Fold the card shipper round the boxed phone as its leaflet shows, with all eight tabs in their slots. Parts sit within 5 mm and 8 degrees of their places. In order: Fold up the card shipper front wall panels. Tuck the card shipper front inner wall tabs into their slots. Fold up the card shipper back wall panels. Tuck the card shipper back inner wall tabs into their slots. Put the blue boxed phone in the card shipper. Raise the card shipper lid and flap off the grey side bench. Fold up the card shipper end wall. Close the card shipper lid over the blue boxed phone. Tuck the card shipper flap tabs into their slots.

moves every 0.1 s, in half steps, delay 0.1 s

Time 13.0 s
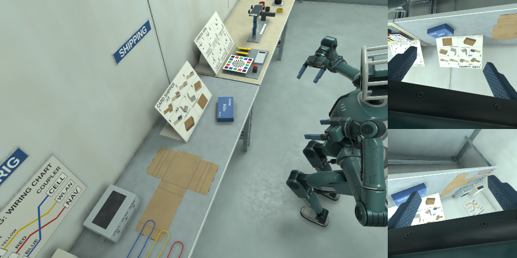C550 R623735514446562443541460418110e689760573 L598716416442562553426489433110e628733332

hold
R500496500 L500496500
R500488500e500488500 L500488500e500488500
R500478500e500476500 L500476500e500478500
R500466500e500466500 L500466500e500466500
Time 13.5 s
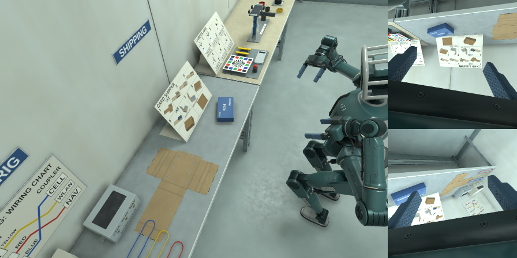C550 R623733514446562443541460418110e688759573 L598714416442562553426489433110e628732332

R500456500e498458499 L500456500e500456500
R500446500e496448501 L500446500e502446501
R500452500e497452501 L500452500e502452501
R500460500e500460500 L500460500e500460500
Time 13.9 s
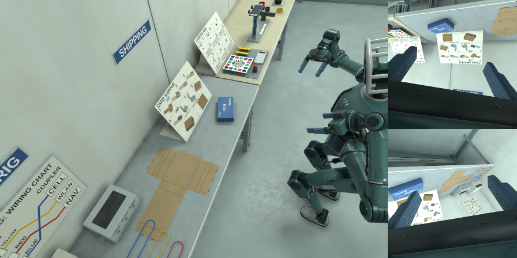C550 R623722514446562443541460418110e688748574 L598703416442562553426489433110e628720332

R500458500e500460500 L500460500e498460499
R500454500e500456500 L500456500e500456500
R500456500e500456500 L500454500e500456500
R500460500e502458501 L500458500e500458500
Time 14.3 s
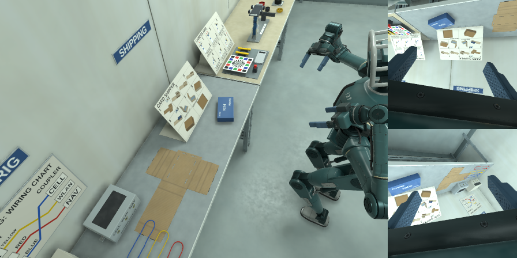C550 R623714514446562443541460418110e688741574 L598695416442562553426489433110e628714332

R500458500e500458500 L500458500e500458500
R500456500e500458500 L500458500e500458500
R500456500e500458500 L500458500e500456500
R500458500e502458501 L500458500e498458499
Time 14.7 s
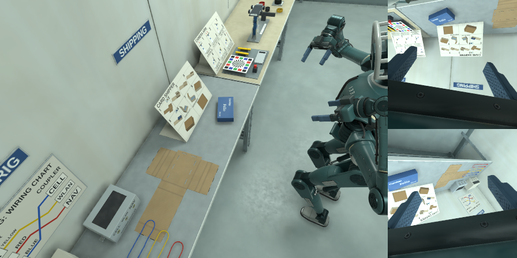C550 R623705514446562443541460418110e688732574 L598686416442562553426489433110e628705332

R500458500e500458500 L500456500e500456500
R500460500e502458501 L500458500e500458500
R500460500e500460500 L500462500e500460500
R500460500e500460500 L500460500e500460500
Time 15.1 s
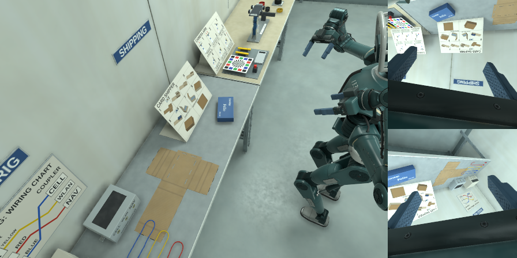C550 R623697514446562443541460418110e688723574 L598677416442562553426489433110e628696332

R500458500e500460500 L500458500e500458500
R500464500e504462499 L500464500e498464499
R500476500e507472498 L500476500e498474499
R500488500 L500488500
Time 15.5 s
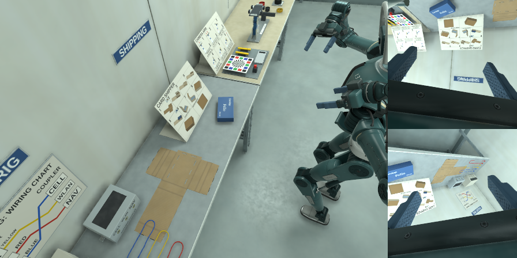C550 R623689514446562443541460418110e688715574 L598669416442562553426489433110e628688332

hold
hold
hold
hold
hold
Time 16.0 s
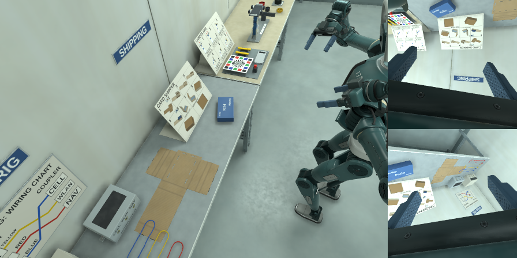C550 R623688514446562443541460418110e689713573 L598669416442562553426489433110e628686332

B501501501
B503503502
B506507504
B509510506
B511513508
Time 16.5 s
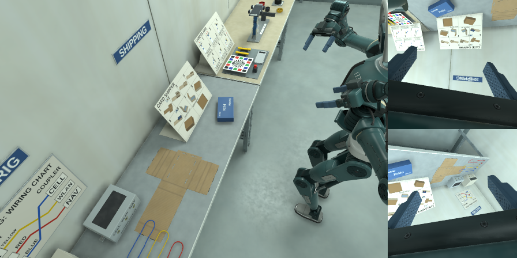C550 R620688513446562442542460418110e686713573 L596668415442562553427489433110e627686331

B514516510
B517519512
B519522514
B521525515
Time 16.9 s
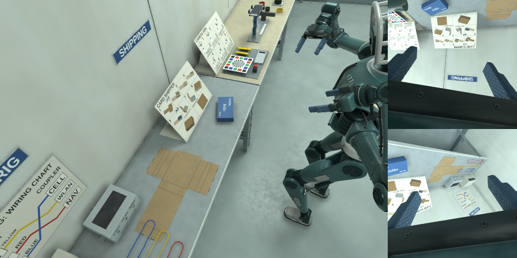C550 R609688509448562441544460420110e674713571 L588669410440562551429489430110e622686328

B524527517
B526530519
B528532520
B529534521
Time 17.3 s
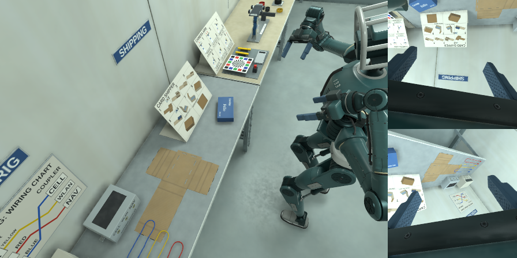C550 R590688502451562438548460422110e654713568 L575669402438562548433489427110e613686322

B531536522
B532538523
B533539524
B534540525
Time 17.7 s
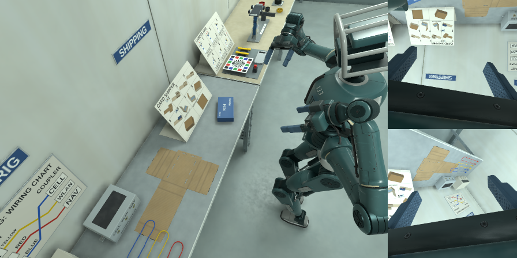C550 R568688491455562435553460425110e627713561 L558669391435562544438489423110e602686313

B535541526
B536541526
B536542526
B536542526
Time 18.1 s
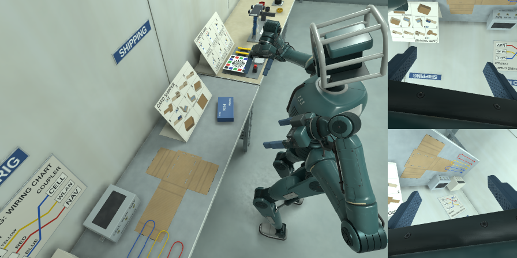C550 R542688478460562432559460430110e597713552 L541669377432562539444489418110e591686303

B535542526
B535541525
B535541525
B534540525
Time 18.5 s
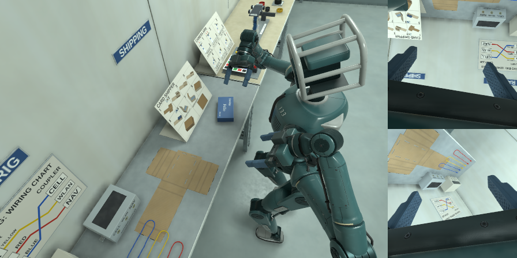C550 R518688462466562429564460434110e567713540 L524669361429562534450489414110e579686291

B533539525
B532537523
B531536522
B529534521
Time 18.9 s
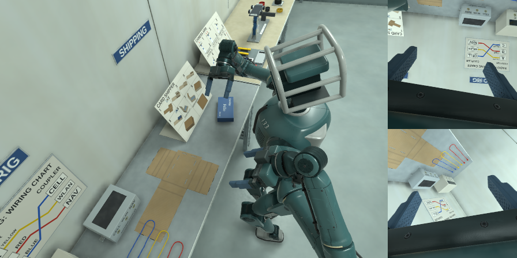C550 R497688446471562427568460439110e539713527 L510669345427562528456489411110e570686280

B527531520
B526529518
B524527517
B521525515
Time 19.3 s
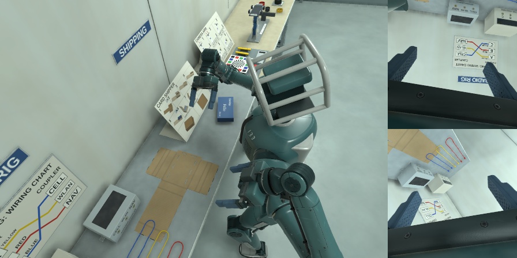C550 R479688430475562425572460443110e513713512 L498669331425562524462489408110e561686267

B518522513
B516519512
B514515510
B512512508
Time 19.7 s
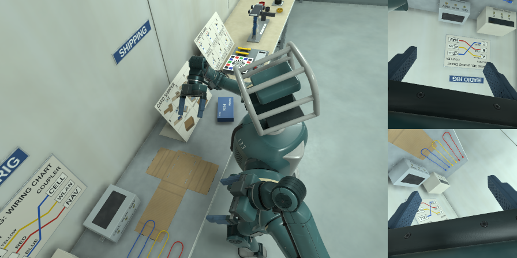C550 R470688421478562425574460446110e503713505 L492669323424562521465489407110e557686262

B509509506
B505507504
hold
hold
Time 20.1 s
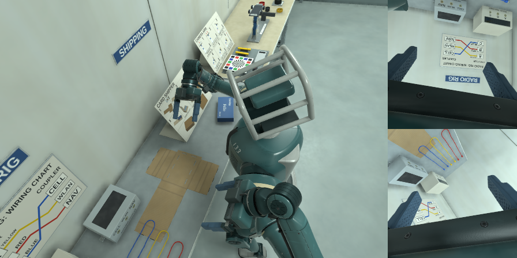C550 R466688417479562424575460447110e496713501 L489669319424562520466489407110e555686259

hold
hold
hold
hold
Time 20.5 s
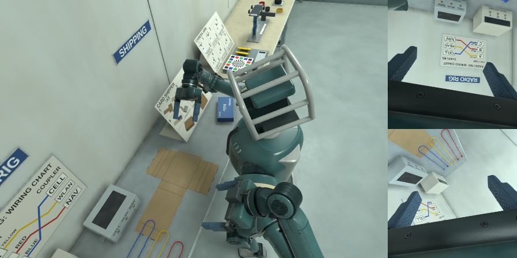C550 R466688417479562424575460447110e496713501 L490669319424562520466489407110e555686259

hold
hold
Re510486514
Re526466531
Re538454541
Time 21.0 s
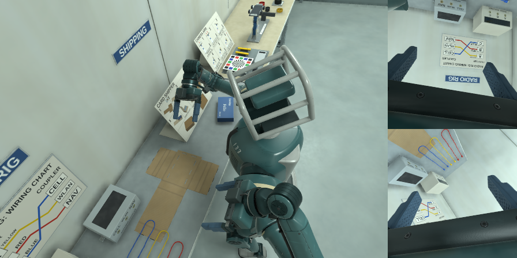C550 R466688417479562424575460447110e497712502 L490669319424562520466489407110e555686259

Re539450537
Re536454532
Re535450528
Re533452523
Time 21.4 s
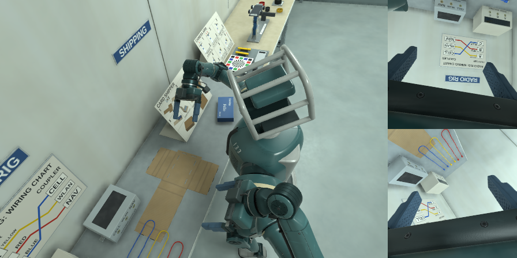C550 R466688417479562424575460447110e504702509 L490669319424562520466489407110e555686259

R509492490492496500500e526470517 L494500505505502497500
R528484465476486495500e511498505 L479500512518506491500
R547470441460478488500e494526494 L464498520531510482500
R564452428446470479500e485546489 L449498528542512473500
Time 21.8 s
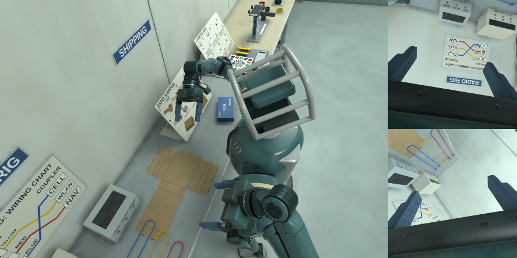C550 R470686413486554417577453456110e509696513 L487668321427563527463498407110e554686258

R571436432437470472500e481558481 L441502536546512466500
R566426443433472465500e477564474 L438506539547510462500
R549420457435478459500e476568470 L437508541546506460500
R525418472437484453500 L434512543543504457500
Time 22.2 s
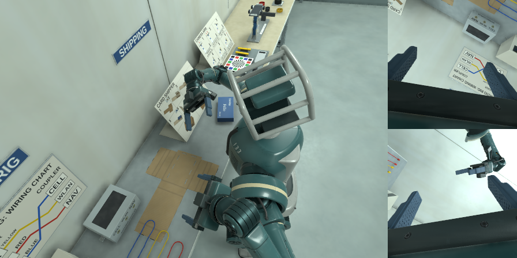C550 R484672399511513401568427498110e505707509 L475669328447566554461537416110e543682255

R498420485439490448500 L431520546539502454500
R473428494442496442500 L428528549536500452500e380518494
R451442497448500438500 L428534551532498451500e359552502
R431460500456504434500 L432540550530496451500
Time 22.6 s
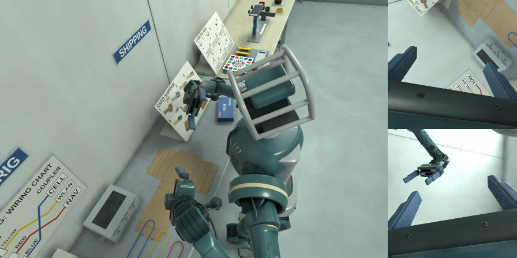C550 R482656396512466407535414536110e501720501 L461674338470562572479569431110e523681253

R416480499461508429500 L435546553524496451500
R406502498468510427500 L441552555519494452500
R401528495472512427500 L444556558515494452500
R399554490479516425500 L447560555510492453500
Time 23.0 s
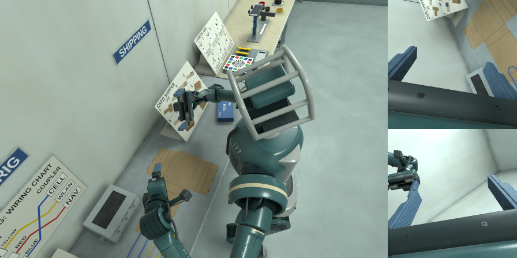C550 R464653396483444419494419558110e499727496 L447684349489557581509582444110e495698259

R405580483488516423500 L452564554507492456500
R412602481496516424500 L456570553504490459500
R425618477504516428500 L463574551502490461500
R441628475509514430500 L469576551500490460500
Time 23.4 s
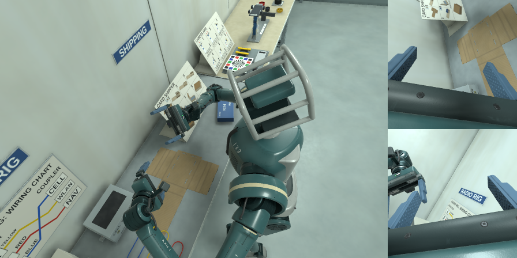C550 R443674392443461427457439566110e498725496 L437700362503554584541576449110e480708269

R458636474512512433500 L471580552499490462500
R475640478518512436500e480476498 L476582551497490463500
R494642479523510440500e478476495 L481584548494490467500
R508642481527508441500e478480491 L484584545491490468500
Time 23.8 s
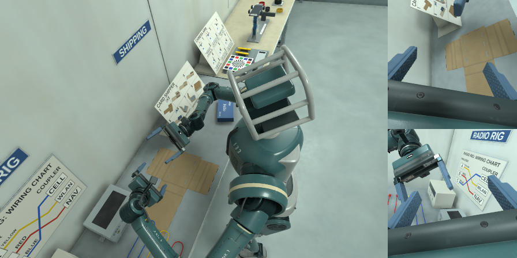C550 R437703387428500431438456565110e494721495 L432717373512554583563560451110e474716277

R519644485528506444500e479484487 L488588545491490468500
R526644491532506445500 L491592541489490469500
R532640497536504446500 L496592539488490471500
R543638503537504447500 L501592538485490472500
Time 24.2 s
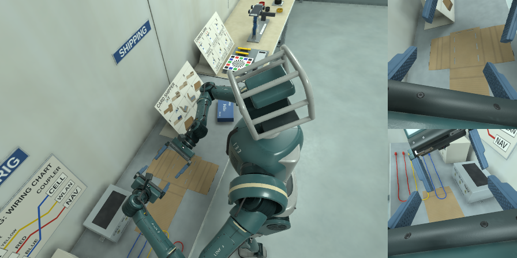C550 R441729384432538437427468560110e491720493 L430734381518557580576543452110e471720283

R553634510541502448500e472492470 L503594537485490474500
R564630518545500449500e470492468 L505596533482490476500
R573622527549498448500e469494463 L508598528482490478500
R585614537554498448500e470498461 L511598524481490480500
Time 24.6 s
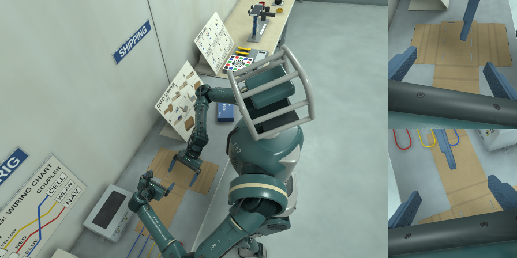C550 R453757387453577456417480553110e485719487 L431754388524562575586522454110e468726290

R586598546555494450500 L512594523481490481500
R579574548551492457500 L514584517481490486500
R566554543545492464500 L513572512483492488500
R550534534535494473500 L510554507488494492500
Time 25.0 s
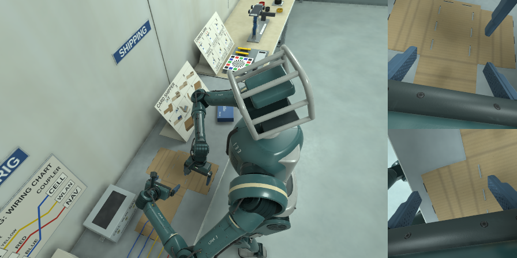C550 R470776396484598488410491543110e480719479 L434773392527568568591505459110e467731297

R532518525524496482500 L505534504491496495500
R515508511 L501516503
R503502503
R500500500 L500500500
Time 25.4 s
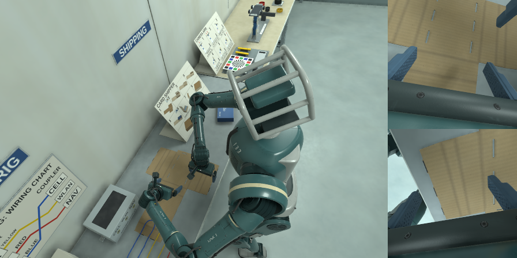C550 R476780401495600502408495540110e478719474 L435779393528571565592500461110e467733300

hold
R499512497 L503510509
R497536497 L508528528498502499500
R497552497 L513546546
R495554496500498500500 L515552553
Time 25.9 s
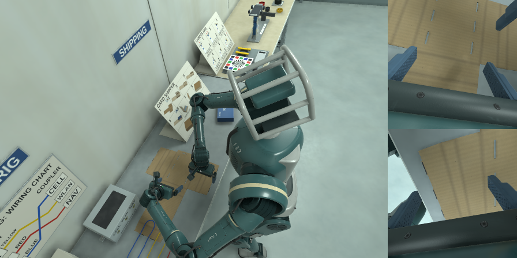C550 R476783400495600502408495540110e478721474 L436782395528571564592500460110e467734302

R497546497 L514548542
R498532499 L507536523499500502500
R498522499 L503528511
R498518499 L503526505
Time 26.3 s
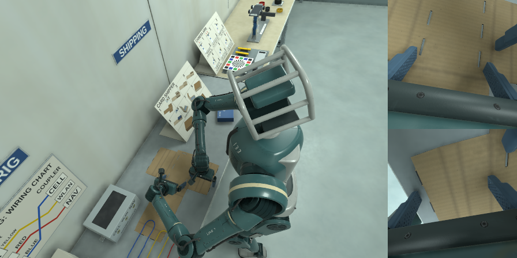C550 R475793400495600502408495539110e480725473 L438791404528571564591500459110e467739310

R498520499 L501524503
R497520501 L502524501498500499500
hold
hold
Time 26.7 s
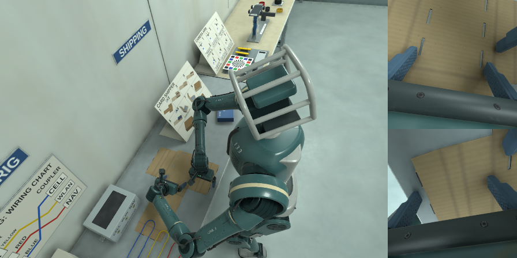C550 R475793400497600501408497539109e480725473 L438792404529571564591500459110e467739311

hold
R484510510
R473506519e496488507
R471502520
